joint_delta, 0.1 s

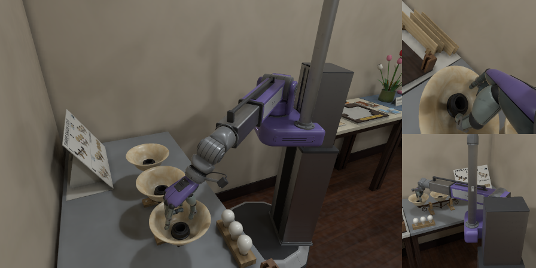R joints -58 87 180 -20 -52 34, 495 636 169, 3 3 -100, 86 52 4, 39, tips 15 8 122, 15 88 122, 6 36 87, -8 31 78, -18 32 70. Torso joints 703. Base. Camera 447 1177 726, -2 -90 -44, -100 2 1

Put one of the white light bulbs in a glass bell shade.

R488509474473571534501t499500500m500500500r500499499l500500501
